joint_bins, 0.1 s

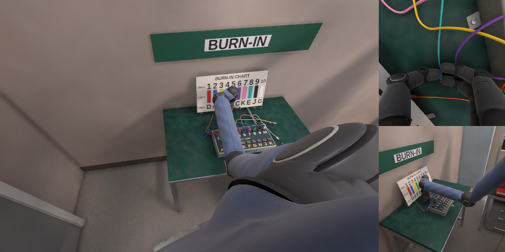R joints 20 18 26 70 62 -99 142, 657 -733 13, 4 2 -100, -58 82 -1, 0, tips 0 -13 158, 15 6 160, -15 10 160. Torso joints 942. Base. Head -35 50. Camera 119 -52 953, 52 -36 -77, -57 -82 0

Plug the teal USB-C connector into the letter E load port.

127 130 125 130 129 125 130 0 128 128 128 128 128 128 128 128 128 128 128 128 128 128 128
